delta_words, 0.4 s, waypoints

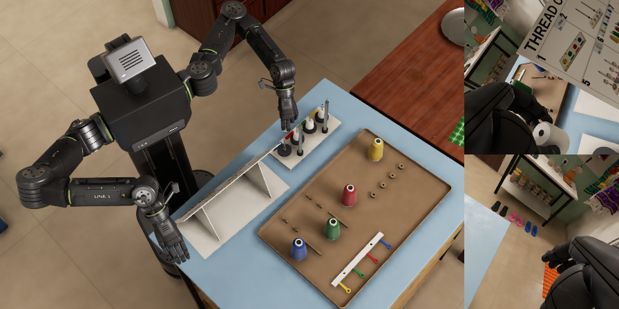R -299 1368 573, 0 100 0, 49 0 -87, 81, tips 13 -10 103, 18 89 104, 3 90 105, -11 90 102, -24 88 86. L 26 1548 1091, 1 100 -1, -10 1 100, 22, tips 12 -22 104, 21 -56 106, 5 -56 105, -8 -35 47, -18 -35 43. Base. Camera 1763, -9 84 53, 99 11 0

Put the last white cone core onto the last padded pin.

R right 1 tipaway 0 L left 4 down 67 away 8 tipnear 2 cw 2 tipleft 3 close 15t501487496i498509497m500504499r500501501l500500500 B500500500
